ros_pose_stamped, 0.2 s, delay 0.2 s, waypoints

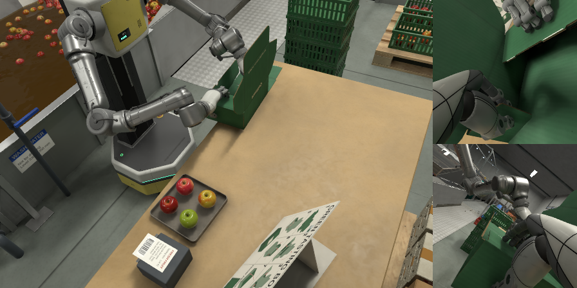R 628 -97 871, -2 50 -87, -3 87 50, 79, tips 11 7 135, 25 103 136, 7 103 135, -11 102 131. L 706 92 852, 33 15 -93, -72 67 -15, 0, tips 17 -42 133, 25 -55 135, 5 -56 135, -11 -57 131. Base. Camera 1242 -938 1812, -40 52 -75, 85 52 -10
right_pose: {position: {x: 0.6279, y: -0.0972, z: 0.8714}, orientation: {x: 0.015, y: -0.966, z: -0.256, w: 0.004}}
right_gripper: {position: 0.0790}
right_thumb: {thumb_x: 0.0114, thumb_y: 0.0075, thumb_z: 0.1347}
right_index: {index_x: 0.0252, index_y: 0.1029, index_z: 0.1363}
right_middle: {middle_x: 0.0068, middle_y: 0.1025, middle_z: 0.1352}
right_ring: {ring_x: -0.0110, ring_y: 0.1016, ring_z: 0.1312}
left_pose: {position: {x: 0.7065, y: 0.0922, z: 0.8520}, orientation: {x: -0.404, y: 0.895, z: 0.001, w: 0.187}}
left_gripper: {position: 0.0000}
left_thumb: {thumb_x: 0.0172, thumb_y: -0.0422, thumb_z: 0.1334}
left_index: {index_x: 0.0253, index_y: -0.0550, index_z: 0.1353}
left_middle: {middle_x: 0.0053, middle_y: -0.0558, middle_z: 0.1346}
left_ring: {ring_x: -0.0106, ring_y: -0.0567, ring_z: 0.1306}
base: {forward: 0.0000, left: 0.0000, turn_left: 0.000}

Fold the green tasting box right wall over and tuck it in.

right_pose: {position: {x: 0.6299, y: -0.0940, z: 0.8646}, orientation: {x: 0.028, y: -0.965, z: -0.260, w: 0.006}}
right_gripper: {position: 0.0719}
right_thumb: {thumb_x: 0.0105, thumb_y: 0.0105, thumb_z: 0.1347}
right_index: {index_x: 0.0247, index_y: 0.0996, index_z: 0.1363}
right_middle: {middle_x: 0.0068, middle_y: 0.0997, middle_z: 0.1352}
right_ring: {ring_x: -0.0110, ring_y: 0.1002, ring_z: 0.1312}
left_pose: {position: {x: 0.7061, y: 0.0917, z: 0.8474}, orientation: {x: -0.405, y: 0.896, z: 0.002, w: 0.182}}
left_thumb: {thumb_x: 0.0089, thumb_y: -0.0723, thumb_z: 0.1194}
left_index: {index_x: 0.0202, index_y: -0.0368, index_z: 0.1264}
left_middle: {middle_x: 0.0060, middle_y: -0.0465, middle_z: 0.1297}
left_ring: {ring_x: -0.0108, ring_y: -0.0536, ring_z: 0.1293}
base: {forward: -0.0001, left: 0.0003, turn_left: 0.000}
